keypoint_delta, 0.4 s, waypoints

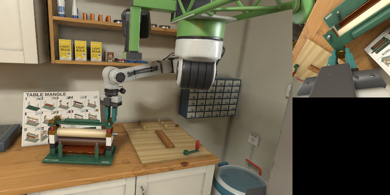R -159 331 880, 0 100 0, -93 0 37, 25. Base. Camera 1423, 1 23 97, 100 -6 0

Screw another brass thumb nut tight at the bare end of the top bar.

R500499501470500481529500518 B500500500
